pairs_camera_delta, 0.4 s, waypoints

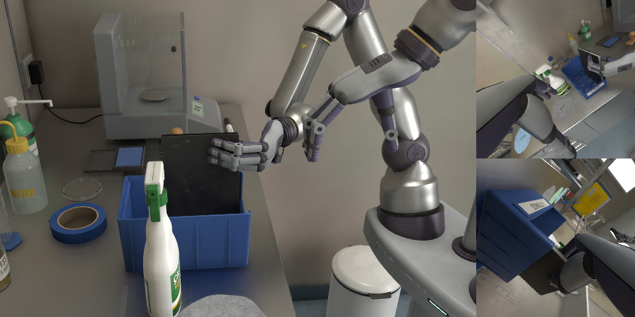R -45 -10 987, -98 -1 -21, 17 52 -84, 6, tips 17 39 137, 23 63 139, 5 61 138, -12 58 134. L 170 -22 755, -1 87 48, 100 -1 5, 106, tips 17 12 136, 28 -115 137, 5 -116 138, -18 -116 134. Camera 643, 1 -87 -48

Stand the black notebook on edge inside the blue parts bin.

R: position x=+0 y=+0 z=+2 rotation rx=-0.4 ry=-0.1 rz=+0.0 grip=-6 thumb thumb_x=-2 thumb_y=+4 thumb_z=-1 index index_x=-1 index_y=-3 index_z=-1 middle middle_x=+0 middle_y=+0 middle_z=-1 ring ring_x=+0 ring_y=-1 ring_z=+0 | L: position x=+0 y=+0 z=+0
